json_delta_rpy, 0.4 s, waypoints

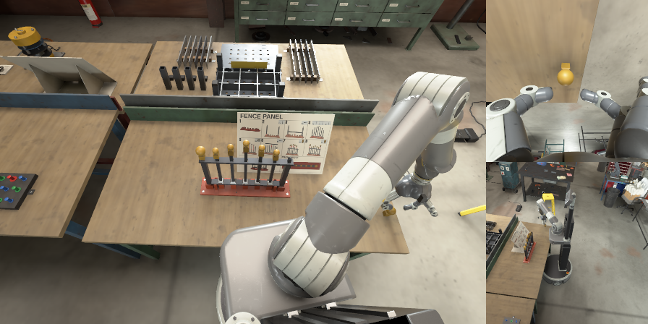R 209 -540 84, -27 3 -96, -21 -98 3, 46, tips 0 -36 157, 30 125 157, 0 33 160, -30 124 157. Base. Head -10 58. Camera 8 145 957, 52 -9 -85, -17 -98 0

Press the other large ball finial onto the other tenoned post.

{"arm": {"position": {"x": -0.2, "y": -0.5, "z": -20.1}, "rotation": {"roll": -0.1, "pitch": -0.1, "yaw": 0.1}, "thumb": {"thumb_x": 0.0, "thumb_y": -0.6, "thumb_z": 0.4}, "index": {"index_x": 0.0, "index_y": -0.9, "index_z": 0.8}, "middle": {"middle_x": 0.0, "middle_y": 0.6, "middle_z": -0.1}, "ring": {"ring_x": 0.0, "ring_y": 0.4, "ring_z": -0.7}}}
